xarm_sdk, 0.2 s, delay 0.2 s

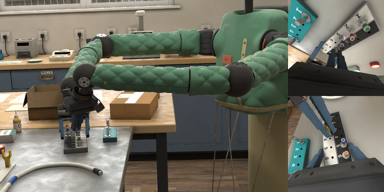R 998 1 19, 33 62 -71, 88 -47 0, 80. L 1013 42 61, 2 -42 -91, 100 3 1, 8. Camera 1785 1500 511, -58 -79 -21, -80 60 -4
right.set_servo_cartesian([997.6, 1.3, 19.4, 180.0, -45.0, 62.0])
right.set_gripper_position(617)
left.set_servo_cartesian([1012.6, 41.8, 61.2, 179.6, 24.8, 91.6])
left.set_gripper_position(65)

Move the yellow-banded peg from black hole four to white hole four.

right.set_servo_cartesian([997.9, 1.6, 13.8, 180.0, -44.4, 61.8])
right.set_gripper_position(539)
left.set_servo_cartesian([1006.2, 44.6, 50.5, 179.8, 25.1, 91.7])
left.set_gripper_position(3)
